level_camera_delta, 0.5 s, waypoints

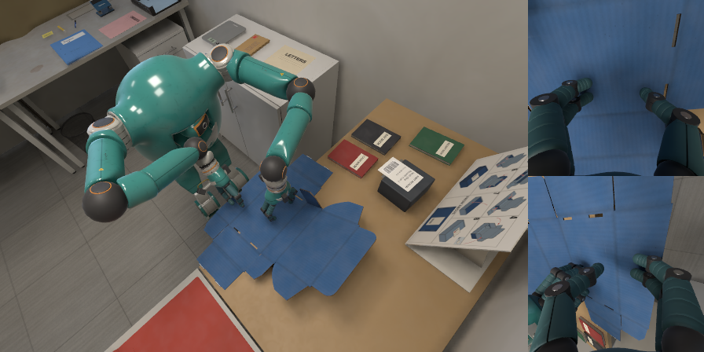R -212 837 453, 39 85 -36, -61 53 59, 39, tips 0 -26 145, 12 32 148, -12 28 147. L -63 859 428, 0 100 -1, 79 1 61, 66, tips 0 43 145, 12 -41 146, -12 -41 146. Base. Camera 1678, -12 83 54, 99 14 0

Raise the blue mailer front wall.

R466521533502497502498t500498500i500495499m500499500 L501512502500500500501t500499501i500500502m500499500 B500500500
